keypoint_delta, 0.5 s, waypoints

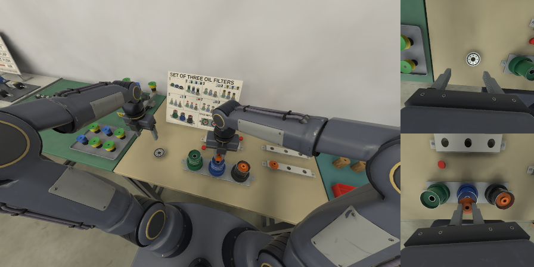R 79 483 288, 0 100 0, 99 0 -16, 21. L -241 470 381, 0 100 0, 97 0 -25, 77. Base. Camera 621, 0 77 64, 100 0 0

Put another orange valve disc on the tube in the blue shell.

R500541499509499499491499502 L500500500500500500500500500 B500500500
